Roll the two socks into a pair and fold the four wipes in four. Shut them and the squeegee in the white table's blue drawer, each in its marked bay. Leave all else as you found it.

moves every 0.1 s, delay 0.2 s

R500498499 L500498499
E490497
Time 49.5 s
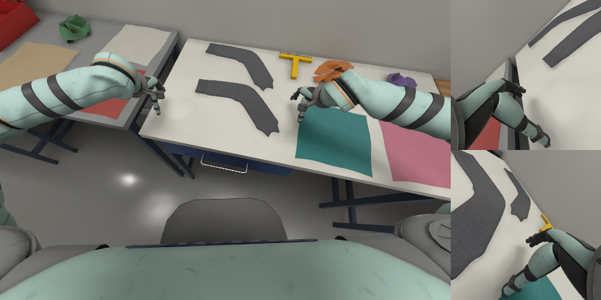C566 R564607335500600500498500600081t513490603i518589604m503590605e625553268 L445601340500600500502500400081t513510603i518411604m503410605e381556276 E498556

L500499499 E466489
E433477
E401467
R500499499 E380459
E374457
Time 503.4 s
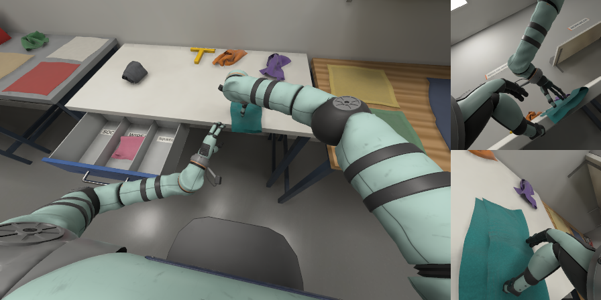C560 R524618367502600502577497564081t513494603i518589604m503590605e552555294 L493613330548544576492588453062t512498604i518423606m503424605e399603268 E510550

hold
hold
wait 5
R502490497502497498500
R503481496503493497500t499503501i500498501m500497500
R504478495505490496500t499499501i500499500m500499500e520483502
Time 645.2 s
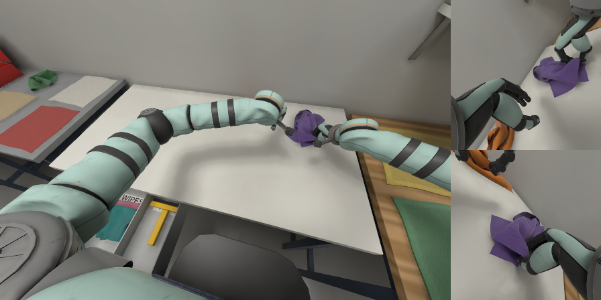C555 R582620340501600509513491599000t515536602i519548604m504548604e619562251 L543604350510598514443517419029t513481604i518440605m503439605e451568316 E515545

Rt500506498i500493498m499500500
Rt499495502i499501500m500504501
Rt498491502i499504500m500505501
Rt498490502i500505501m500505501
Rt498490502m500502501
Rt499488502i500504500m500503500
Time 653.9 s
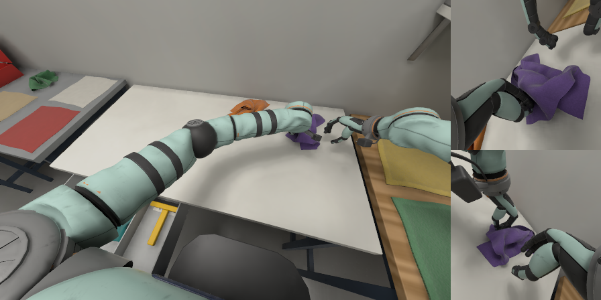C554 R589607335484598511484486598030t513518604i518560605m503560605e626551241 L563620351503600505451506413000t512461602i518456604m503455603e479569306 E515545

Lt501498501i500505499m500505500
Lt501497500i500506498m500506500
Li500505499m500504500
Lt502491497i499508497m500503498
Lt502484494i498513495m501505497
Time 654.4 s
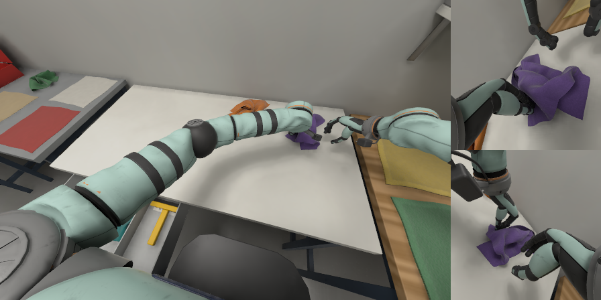C554 R589607335484598511484486598030t513518604i518560605m503560605e626551241 L563619351502600505451506413000t512462605i519456606m503459606e479569306 E515545

L498502498t504476489i497517492m501508496
L498499499t506466480i495523487m501512493
L498494500t507464477i494523486m501513493
L497491500t505474485i497516491m501508495
L496490499t502490495i498506497m500503498e498493503
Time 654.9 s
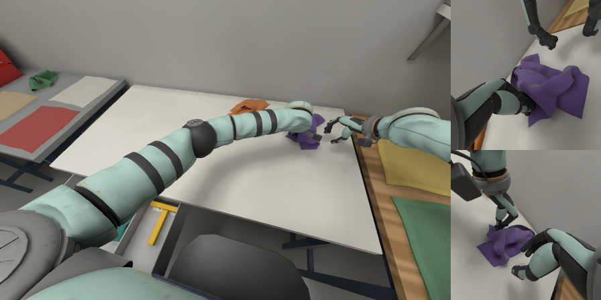C554 R589607335484598511484486598030t513518604i518560605m503560605e626551240 L563619351502600505451505413000t512457603i518461604m504461605e479569306 E515545

L496492498t501510501i500494501m500492501
L497494499t502507501i500496501m500497500
L497496499t502512502i500493501m501493501
L497496499t502509502i500496501m500496501
L497497499t501515502i501490501m500490501
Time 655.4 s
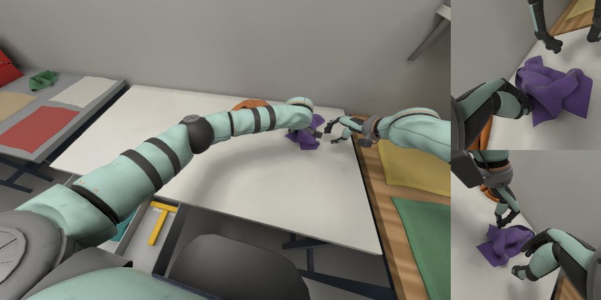C554 R589607335484598511484486598030t513518604i518560605m503560605e626551240 L562616351502600505451505413000t511458602i518459605m503459604e477567308 E515545

L496497499t501511502i501494501m500495501
L496496499t501516502i501489501m500491501
Lt500506501i500496501m500497501
L498497498t500508500i500492500m500492500
L497498498t500503500i499497500m500497500
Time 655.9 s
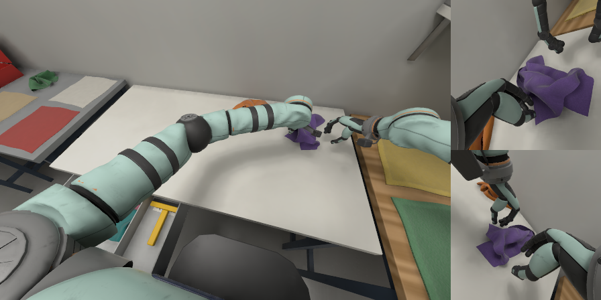C554 R589607335484598511484486598030t513518604i518560605m503560605e626551240 L561615351502600505451505413010t512472604i519449605m503450605e476567308 E515545

L497498498t500507500i499493500m500493500
L497498498t501502501i499498500m500498500
Lt501507501i500494500m500493500
L498498499t501505500
Li500496500
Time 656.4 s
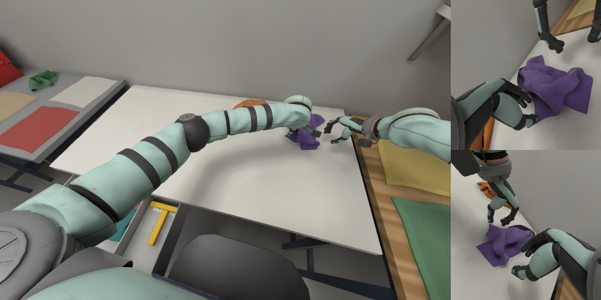C554 R589607335484598511484486598030t513518604i518560605m503560605e626551240 L560615350502600505451505413024t512479605i518442606m503443605e475567309 E515545

hold
Lt500501500
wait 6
L499501499500497500500
L499504500501494499500t500499500i500501500m500501500
L500506500501491499500
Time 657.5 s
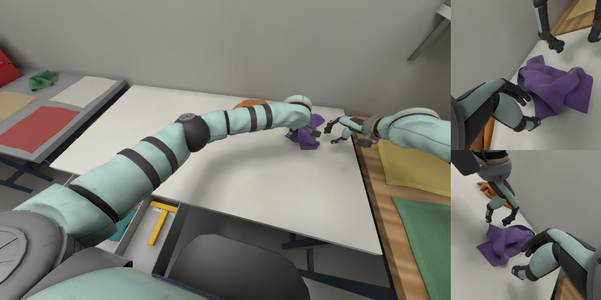C554 R589607335484598511484486598030t513518604i518560605m503560605e626551240 L560614350502600505451505413034t513484604i518438606m503437605e475567309 E515545

L501506499501490499500
L504503497501494500500
L507501496
L507501497
L504502498
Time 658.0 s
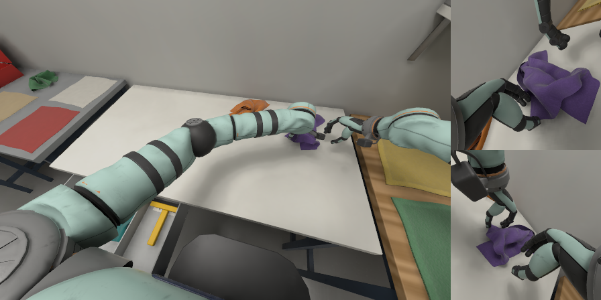C554 R589607335484598511484486598030t513518604i518560605m503560605e626551240 L562618351502600506463507407032t513483604i518439606m503438605e479569306 E515545

L501503498
L499503498
L499504499
hold
hold
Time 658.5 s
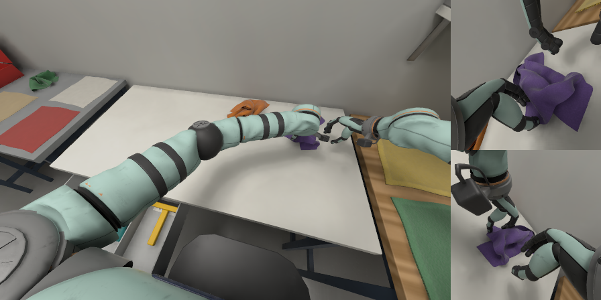C554 R589607335484598512484486598030t513518604i518560605m503560605e626551241 L565619350502600506463507407031t512482604i518439606m503438605e483569304 E515545

Lt502499501i500501500m500501500
Lt502496500i500505499m500502500
Lt502490498i500508498m500504499
Lt502487498i500510498m500505499
Lt502488498
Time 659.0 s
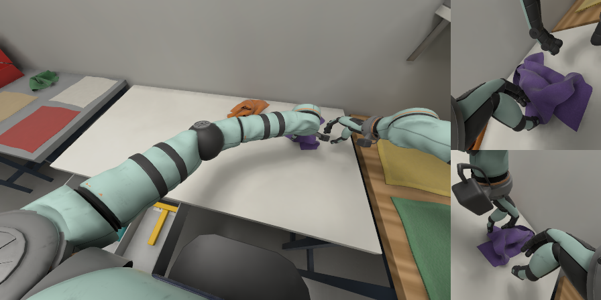C554 R589607336484598511484486598030t513518604i518560605m503560605e626551241 L565619350502600506463506407028t511482604i518442605m503440605e484568304 E515545

Lt502489497i500507498m501505499
L498501499t501495499i500505499
Lt500501501i500501500
Lt500505502i500498501m500501501
Lt499506502
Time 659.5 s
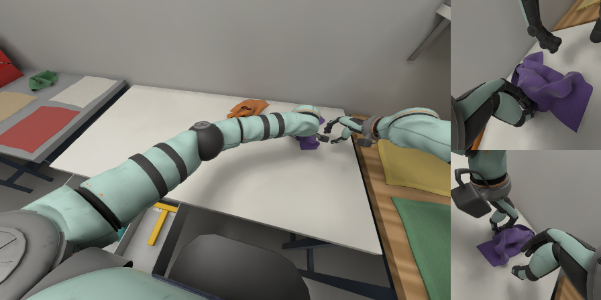C554 R589607335484598511484486598030t513518604i518560605m503560605e626551240 L565620350502600506463507407004t514466601i518453603m504447603e483569303 E515545

Lt499506502i500498501
Lt499506502i500498501m500499501
Lt499506503i500497502m500501501
Lt500502501i500499500
Lt500494499i500505498m500503499
Lt501490497i499509497m500505498
hold
Lt501493497i500505498m500503499
Lt501494498i500505499m500502500
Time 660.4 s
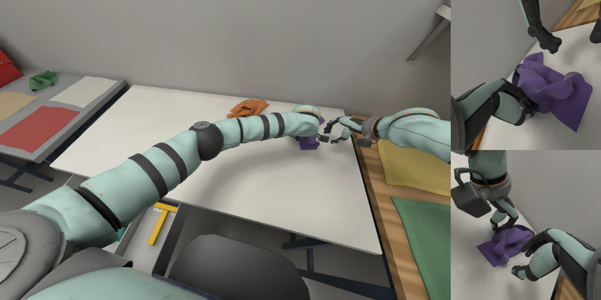C554 R589607335484598511484486598030t513518604i518560605m503560605e626551241 L565620350502600507463507407000t513464601i518453603m504450604e483569304 E515545

hold
Lt501493498m500502500
Lt501493497i500506498m500502500
Lt501492497i500507498m500502500
Lt500504503i500500502m500501502
Li500500502m500501502
Lt500502502i500502501m500503501
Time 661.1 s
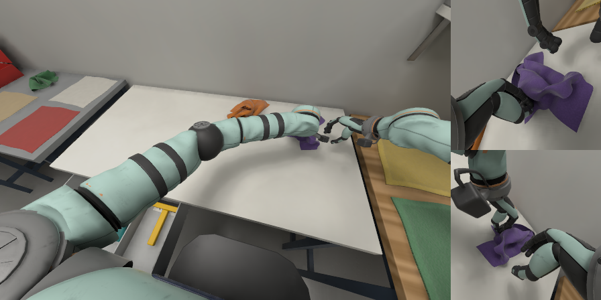C554 R589607335484598511484486598030t513518604i518560605m503560605e626551241 L565620350502600507463507407000t512461601i518455604m504454604e483569304 E515545

Lt500499501i500504500m500504500
Lt500498501i500505499m500505500
Li500505499m500505500
Lt501496500m500505500
Lt501494498i499506498m500502499
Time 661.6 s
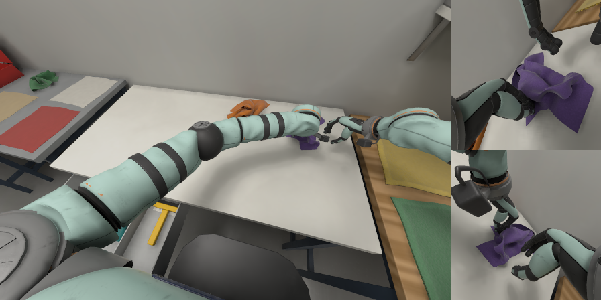C554 R589607335484598511484486598030t513518604i518560605m503560605e626551241 L565619350502600507463507407000t512463605i518457606m504458606e483569304 E515545

Lt502487495i498510496m500504497
Lt503480492i497514494m500506496
hold
hold
Lt503484493i496511495
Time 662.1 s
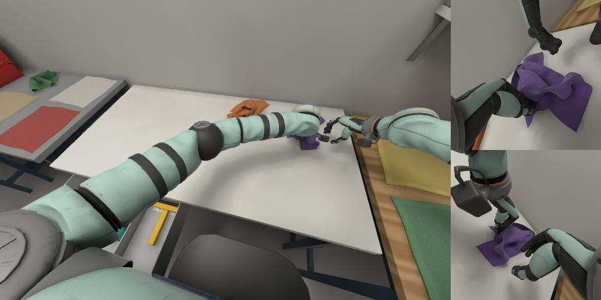C554 R589607335484598511484486598030t513518604i518560605m503560605e626551241 L565619350502600507463507407000t512460604i520460605m503461605e483569304 E515545

hold
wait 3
L497497499t505476487i496516491m502508496
L496493499t506471482i495520488m502510494
L496490500t504479489i497514492m502506496
L496489500t503494497i499504498m501502499
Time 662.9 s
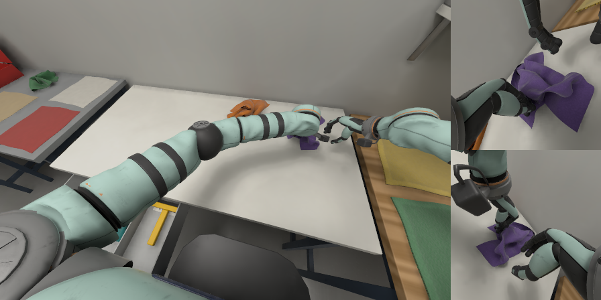C554 R589607335484598511484486598030t513518604i518560605m503560605e626551240 L564619350502600507463507407000t511457603i518462604m503461604e483569304 E515545

L495491499500501499500t501511502i500493501m500492501
L496493499500502499500t500507501i500495501m499496500
L495495500500502499500t501512502i500492501m499492501
L495495500500502499500t501510502i500495501m500496501
L496496499500502499500t500516502i500489502m499490502
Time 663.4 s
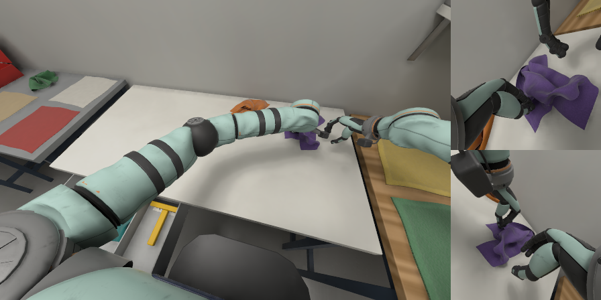C554 R589607335484598511484486598030t513518604i518560605m503560605e626551240 L563615350503600506462507408000t512458602i518459604m504458604e480568306 E515545

L496496499500502499500t500513502i501492502m499494502
L495496499500503499500t500518503i502487503m499489503
L495496499t500507501i500495501m500496501
L495496500500502499500t500509501i499492500m500492500
L496496500499502499500t501503500i499498499m501498499
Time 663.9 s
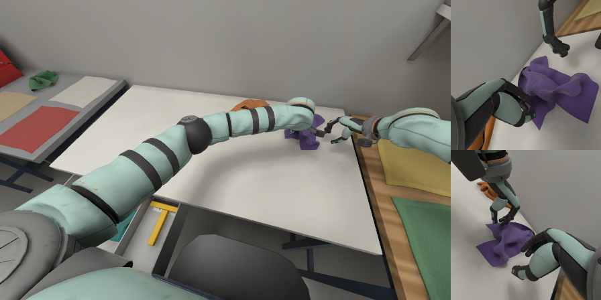C554 R589607335484598511484486598030t513518604i518560605m503560605e626551240 L561614350505600506458508410011t511472604i520448606m503449606e476568308 E515545

L496497499499502499500t501507500i499494499m500494499
L495497499500502499500t501502501i499499500m501498500
L495497499500502499500t501506501i499494500m500493500
L495498499500502499500t500502500i500497500m500497500
L495498499500502499500t500507500i500492500m500493500
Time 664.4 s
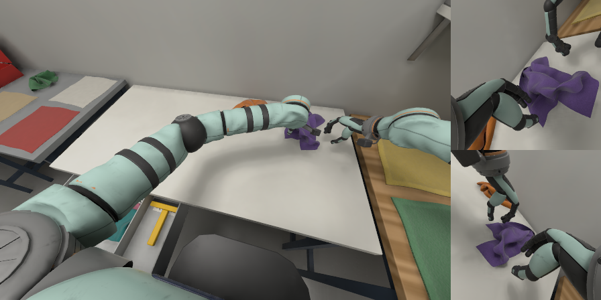C554 R589607335484598511484486598030t513518604i518560605m503560605e626551240 L559613351507600506455508411024t512479604i518442606m503442605e473568309 E515545

L495498499500502499500t500501500i500499500m500499500
L496498499500502499500t500506500i500495500m500495500
Lt500505500i500496500m500495500
L498498499m500496500
Lm500498500
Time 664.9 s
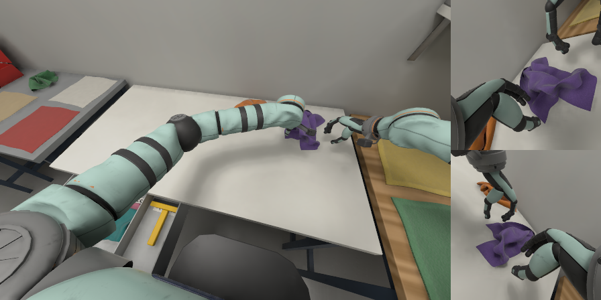C554 R589607335484598511484486598030t513518604i518560605m503560605e626551240 L558613351509599505452509413037t512485605i518436606m503436605e469569311 E515545

hold
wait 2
L500499502500498501500
L503501504500495501500
L505503505500493502500
L505504506501491503500
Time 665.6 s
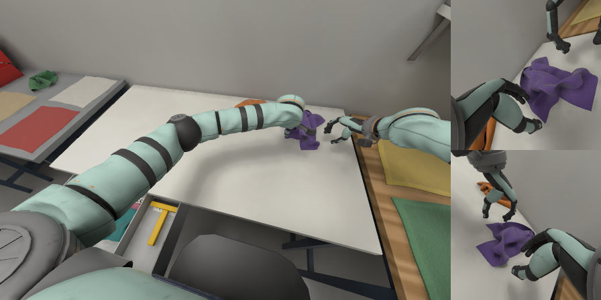C554 R589607335484598511484486598030t513518604i518560605m503560605e626551240 L558613351508600505453508412043t512489605i518433606m503433605e470569310 E515545

L505505506501490503500
L504506504501491502500
L502508503501494501500
L501508502
R498498499 L500507501500500500500
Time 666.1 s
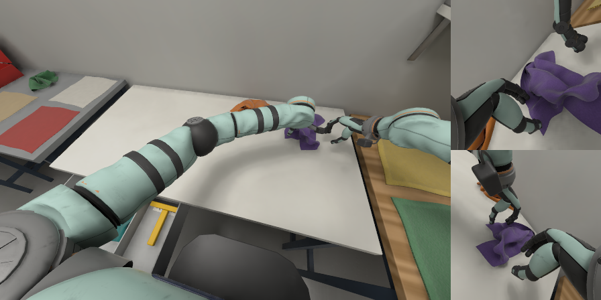C554 R589607335484598511484486598030t513518604i518560605m503560605e626551240 L561616355503600506467507406043t512489605i518433606m503433605e481568305 E515545

L499505500
hold
Lt501500500
hold
hold
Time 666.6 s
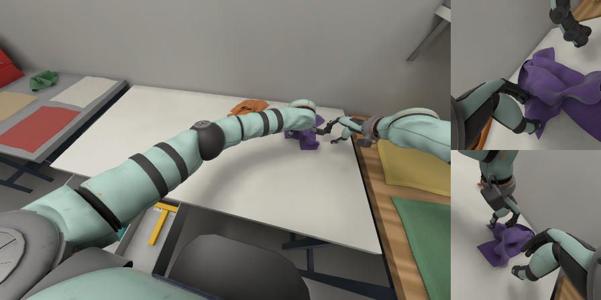C554 R589607336484598512484486598030t513518604i518560605m503560605e626551241 L562619356502600506469506405043t512488604i518433606m503433605e484568304 E515545

Li500501500
Lt501494500i500504500m500502500
Lt501488499i500507499m500504499
Lt502485498i500509498m500505499
Lt502484498i500509498m500506499
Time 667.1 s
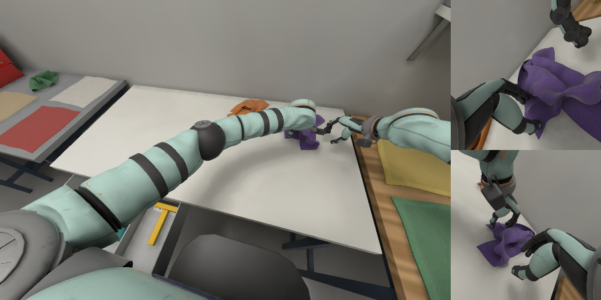C554 R589607336484598512484486598030t513518604i518560605m503560605e626551241 L562619356502600506469506405041t512488604i518435606m503433605e485568304 E515545

Lt501488498i500508499m500506499
Lt501492499i500506500m500506500
Li500504500m500505500
Lt500501501i500502500
Lt500502501i500501500
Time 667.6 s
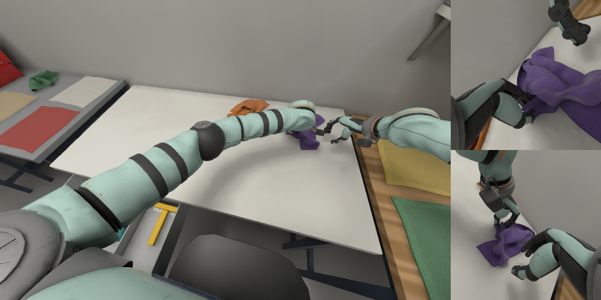C554 R589607335484598511484486598030t513518604i518560605m503560605e626551241 L562620356502600506469507405013t514469601i518447604m503442604e484568303 E515545

Lt500504502i500499501
hold
Lt499506502i500497501m500499501
Li500499500
Lt500501501i500502499m500500501
Lt500497500i500505499m500502499
hold
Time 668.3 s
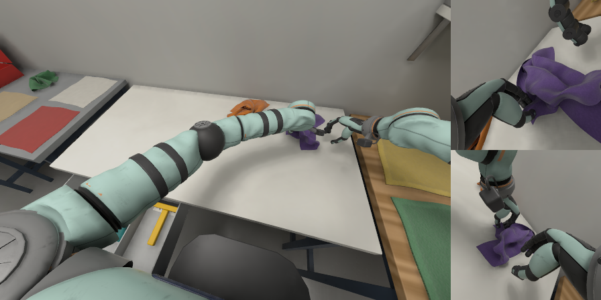C554 R589607335484598511484486598030t513518604i518560605m503560605e626551241 L562620356502600507469507405012t513470602i518446605m503444605e484568303 E515545

Lt501492498i500507499m500504499
Lt501491497i499507498m500504499
Lt501491497i499508497m500504499
Lt501491497i499508497m500503499
hold
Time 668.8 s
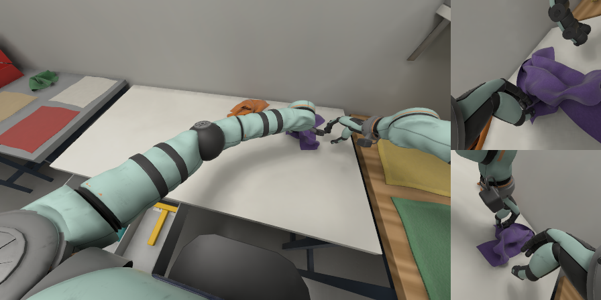C554 R589607335484598511484486598030t513518604i518560605m503560605e626551241 L562620356502600507469507405004t514466602i518450604m503448604e484568303 E515545

Lm500502500
Li500508498
Lt501494498
Lt501493498i500509497m500502500
hold
Lt501492497i499510496
Li499510497m500502500
Lm500502499
hold
Lt501492497i500511496m500502499
hold
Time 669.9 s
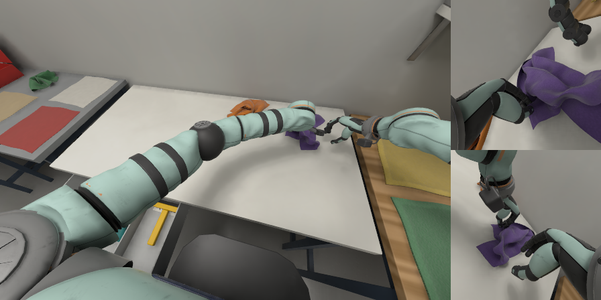C554 R589607335484598511484486598030t513518604i518560605m503560605e626551241 L562620356502600507469507405000t513462601i518452605m503452603e484568303 E515545

hold
Lt501491497
hold
Rt500499500i500501500m500502500 L498500499500501500500m501502499
R497499499500502499500 L498496499501502500500t501491496
R495500499500503498500t500497500i500503500m500503500 L497492500502503499500m500503499
R493500499499504497500 L496488501503504498500i498512496e490495508
R492500499499505496500t500497500i500503500m500503500 L495487503504506498500e488495509
R492500499499505496500 L495488503503507497500
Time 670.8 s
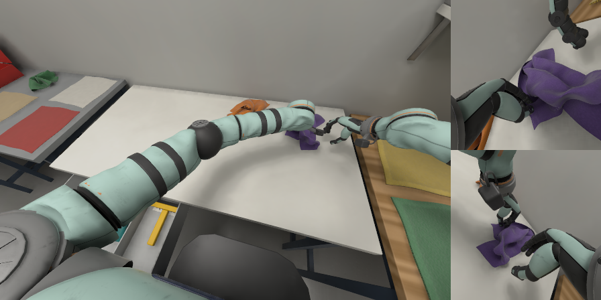C554 R588607335485598512486486598033t513517604i518562605m503562605e626551241 L562618356503600508466509406000t514461602i518451605m504453603e482568304 E515545

R492500499499505497500t500498500i500502500 L494489503502507495500t502490496i500512495
R491501499499504497500 L492490505501508494500
R491501499499503497500m500501500 L490492506500509494500
R492500499499503497500t500499500i500501500 L489493507500510493500
R491501499499503497500t500499500i500501500 L489493508500510493500
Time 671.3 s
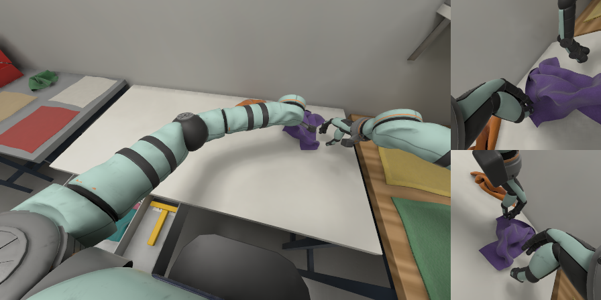C554 R585608335493599511494489599039t513514604i518565605m503565605e625552243 L560613359511599513455516412000t513462602i518452605m503454603e472567310 E515545

R490501500499503497500t500499500 L488494508500509493500
R492500500499503497500 L488495508500508494500
R493500499500503498500 L490497506500506495500
R495499499 L493498503500504497500
R498499499500500499500 L496498501
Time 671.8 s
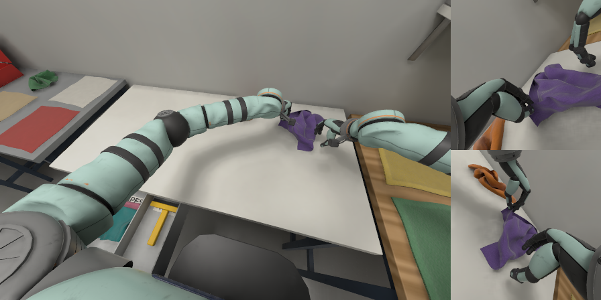C555 R581610335499600509499491600041t513513604i518566605m503566605e623554247 L555610363525596510443523421000t513462602i519452605m503454603e461568314 E515545

L498498499500500499500
L499499499
hold
hold
hold
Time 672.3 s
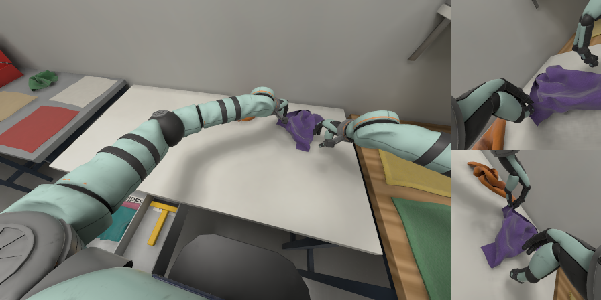C554 R580610335500600509500491600041t513513604i518566605m503566605e623554248 L553610365529595509441525423000t513462602i519452605m503454603e458569314 E515545

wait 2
R496499500500502500500
R493501501500503500500t500501500i500499500
R490503502499504500500
R489505502499505500500
R490506502499506499500m500499500
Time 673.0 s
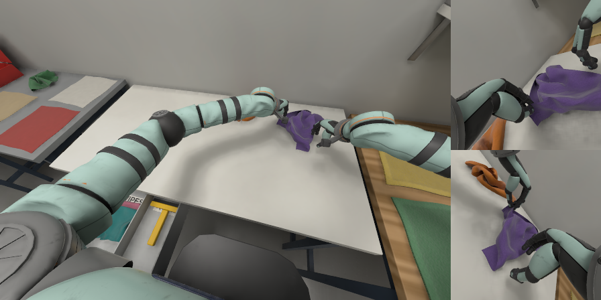C554 R578611336500600509503491600040t513513604i518566605m503566605e622555249 L553610365529595509441524423000t513462602i519452605m503454603e458569314 E515545

R492507502499506499500
R494507501500504500500
R495508500
R496510500
R497510500
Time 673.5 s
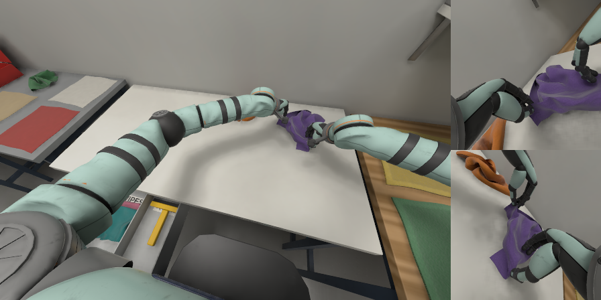C555 R574615337501600507513493599039t513513604i518565605m503565605e618559254 L553610365529595509441524423000t513462602i519452605m503454603e458569314 E515545

R498508500
R499505500
hold
Rt501501500
R500503500
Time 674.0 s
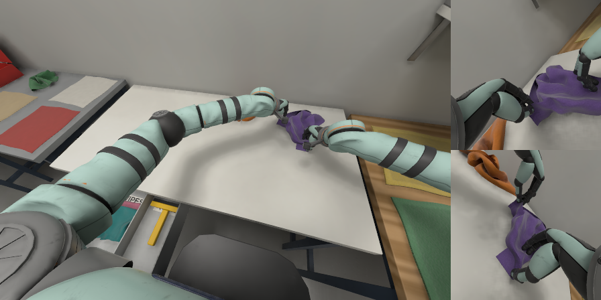C554 R574619338501600507512493599039t512513604i518565605m503565605e617562255 L553610365529595509441525423000t513462602i519452605m503454603e458569315 E515545

hold
Rt501501501
Rt501503501i500498500m500498500
Rt501506500i500496500
Rt502513498i500492499m501496499
Rt502519496i500489498m501494499
Ri500490498m500494499
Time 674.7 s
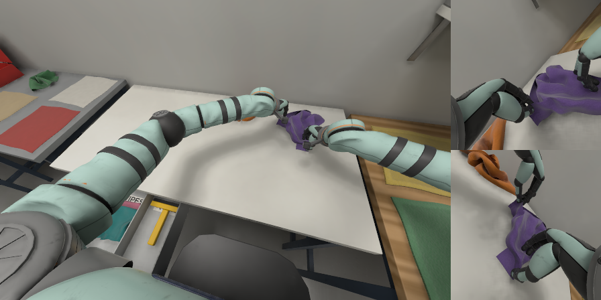C554 R574619338501600507512493599037t512514605i518563605m503564605e617562255 L554610365529595509441525423000t513462602i519452605m503454603e459569315 E515545

Rt501510498i500492498m500494499
Rt500502501i500497500
Rt500497502i500500501m500498501
Rt499495502
Ri500501501m500499501
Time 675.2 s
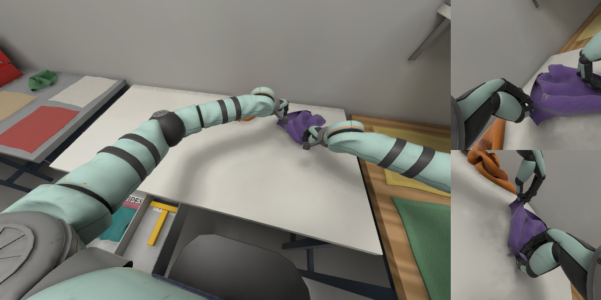C555 R574620338501600507513493599008t514533601i518551603m504556604e617563254 L553610365529595509441524423000t513462602i519452605m503454603e458569314 E515545

Rt499494502i500502501m500500501
Rt499492502i500504501m500502500
Rt499490502i500505501m500503500
Rt499490502
Rt499490502i500504500
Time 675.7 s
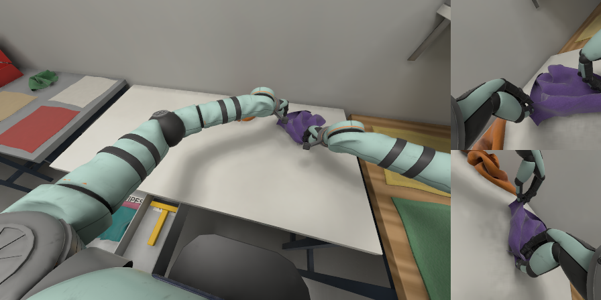C554 R574620338501600507513493599012t513530603i518554605m504555605e617563255 L553610365529595509441525423000t513462602i519452605m503454603e458569314 E515545

Rt500495502i500499500m500498500 L499498499
Rt500502500i500496499m500499500
Rt501509498i500491498m500497499
Rt502514496i499489497m500496499
hold
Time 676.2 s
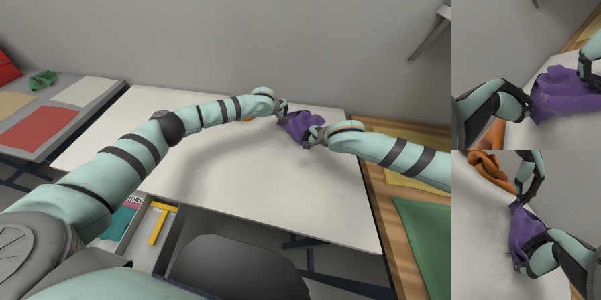C554 R574620338501600507513493599017t513527604i518556605m504557605e617562255 L553610365529595509441525423000t513462602i519452605m503454603e458569315 E515545

Rt501508497i500494498m500496499
Rt501506498i500494499
Rt501507498m500497500
Ri500493498m500497500
Rt500508497
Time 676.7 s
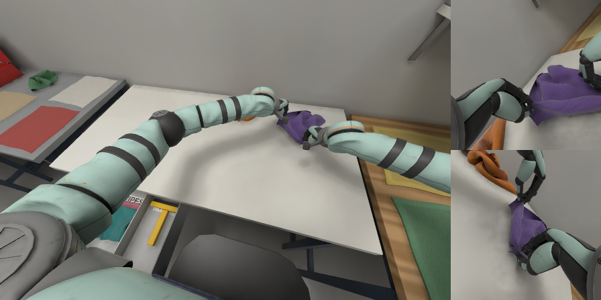C554 R574620338501600507513493599001t514536601i518548604m504552603e617563254 L553610365529595509441524423000t513462602i519452605m503454603e458569314 E515545

Rt500509496i499492497m500497499
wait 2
Rt501509497
Ri500491497
hold
Rt501509496
R500501499m500498500
Rt501510496
hold
Ri500490497
R500499499m500498499 L499498499
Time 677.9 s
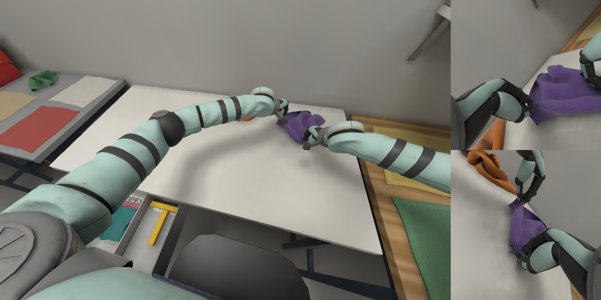C554 R574620338501600508513492599000t514537602i517548604m503548604e617563255 L553610365529595509441525423000t513462602i519452605m503454603e458569315 E515545

R500492499501501501500 L495495496500496501500
R500482499504503502500i499490496m500498499 L491490492500492501500
R501470498506504503500t500511495m500498499e506488495 L486483489500489500500
R500463497507504504500e507485494 L482478486500486499500
R500461498508505504500e506487494 L481476487500484500500e490495503
R500462499508505504500e505488494 L483475488500484500500
